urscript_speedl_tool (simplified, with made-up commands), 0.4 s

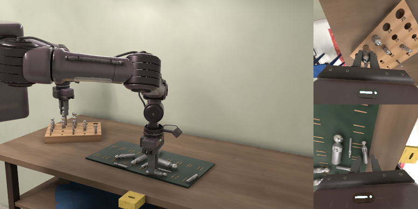R -4 549 1209, 0 100 0, -29 0 -96, 29. L -432 493 1695, 0 100 0, 74 0 -67, 21. Base. Camera 586, 0 25 97, 100 -2 0

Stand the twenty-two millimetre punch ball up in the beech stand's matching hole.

right: speedl(in_tool([0.000, -0.001, 0.013, 0.00, 0.00, -0.02]), a=5)
right: rq_move(189)
left: speedl(in_tool([-0.001, 0.000, 0.025, 0.00, 0.00, 0.00]), a=5)
left: rq_move(255)
set_base([0.000, 0.000, 0.000])
